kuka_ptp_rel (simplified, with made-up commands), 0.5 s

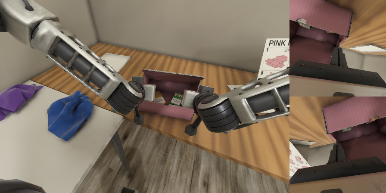R joints 116 19 -132 128 -147 75 131, 469 -86 118, 83 0 -56, 3 100 4, 2. L joints 114 26 -131 131 -150 77 128, 466 113 120, 83 2 -56, -5 100 -4, 2. Torso joints 335. Base. Head 14 45. Camera 119 20 430, 69 17 -71, 24 -97 0

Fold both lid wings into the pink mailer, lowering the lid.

R: PTP_REL {A1 -6.58, A2 -4.27, A3 -5.06, A4 0.39, A5 -13.47, A6 11.21, A7 7.65}
R: GRIP(0.0)
L: PTP_REL {A1 -2.52, A2 -8.98, A3 -9.60, A4 0.21, A5 -11.62, A6 9.20, A7 13.58}
L: GRIP(0.3)
